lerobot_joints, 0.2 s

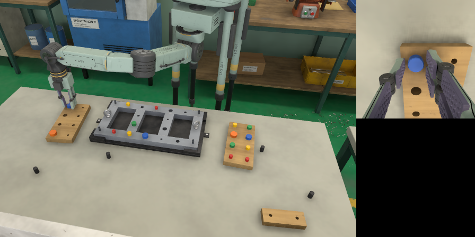R joints -1 104 93 77 76 91 81, 696 -370 45, 0 0 -100, -39 92 0, 32. Torso joints 572. Base. Camera 1337 519 806, -67 -35 -66, -47 88 1
{"j1.pos": -0.9, "j2.pos": 104.3, "j3.pos": 92.6, "j4.pos": 77.2, "j5.pos": 75.6, "j6.pos": 90.8, "j7.pos": 81.1, "grip.pos": 26, "t1.pos": 572.0, "forward.pos": 0.0, "left.pos": 0.0, "turn_left.pos": 0.0}

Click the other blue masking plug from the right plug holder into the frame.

{"j1.pos": -1.0, "j2.pos": 104.1, "j3.pos": 92.7, "j4.pos": 77.2, "j5.pos": 75.8, "j6.pos": 90.6, "j7.pos": 81.0, "grip.pos": 0, "t1.pos": 572.1, "forward.pos": 0.0, "left.pos": 0.2, "turn_left.pos": 0.0}
